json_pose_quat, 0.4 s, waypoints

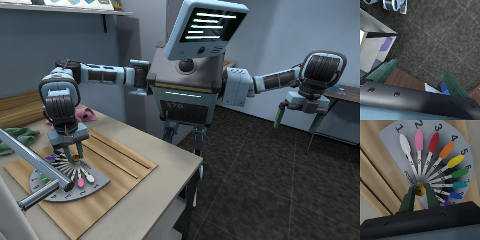R 564 -332 68, 0 0 -100, 80 -59 0, 26. L 392 436 231, 0 0 -100, 0 100 0, 110. Base. Camera 1006 107 548, -86 -12 -50, -17 98 7
{"right": {"position": [0.564, -0.332, 0.068], "rotation": [0.000, 0.893, 0.450, -0.001], "gripper": 0.026}, "left": {"position": [0.392, 0.436, 0.231], "rotation": [0.000, 0.000, -1.000, 0.000], "gripper": 0.110}, "base": [0.000, 0.000, 0.000]}

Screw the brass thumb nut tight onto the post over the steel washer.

{"right": {"rotation": [-0.001, 0.621, 0.783, -0.001], "gripper": 0.037}, "left": {"position": [0.391, 0.436, 0.231]}}
